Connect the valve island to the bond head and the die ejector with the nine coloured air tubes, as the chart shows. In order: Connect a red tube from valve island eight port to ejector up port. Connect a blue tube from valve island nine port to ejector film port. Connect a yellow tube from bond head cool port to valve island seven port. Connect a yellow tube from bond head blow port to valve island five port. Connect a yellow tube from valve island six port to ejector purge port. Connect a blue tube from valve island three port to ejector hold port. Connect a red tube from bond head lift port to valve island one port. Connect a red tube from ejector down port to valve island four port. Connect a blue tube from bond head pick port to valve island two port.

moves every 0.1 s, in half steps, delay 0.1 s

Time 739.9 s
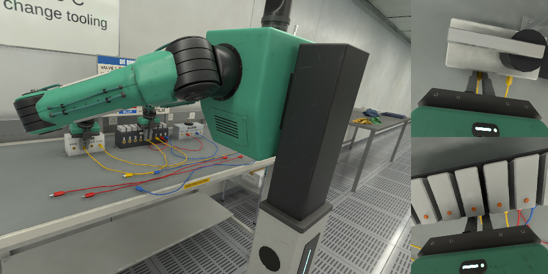C517 R429603552493599509576500565011e523523539 L370605500478594526576500565013e399538395

hold
hold
L504496498 B500500500
hold
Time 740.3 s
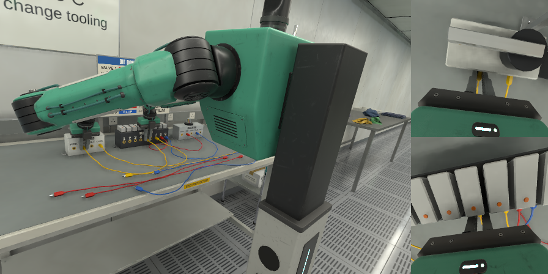C517 R429603552492599510576500565011e524523539 L370605500478594526576500564013e399538394

hold
hold
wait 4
R505500497498500499511 L504496498500500500510
L504496498500500500509
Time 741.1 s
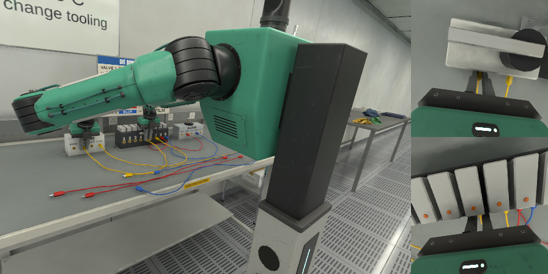C517 R429603552492599510576500565011e524523539 L370605500478594526576500565013e399538394

hold
hold
R507492498 L503496500
R516470490502506501500 L508482494499498502500
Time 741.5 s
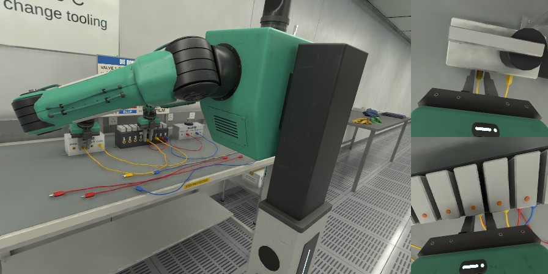C517 R430603551493599509576500565022e524523539 L370605499479594526576500564022e399538394

R536448489503514503500 L516468485499494502500
R575448501503524503500 L524460478500482500500
R612462517503532503500 L532462472500472500500
R630480527505534504500 L547470469500468500500
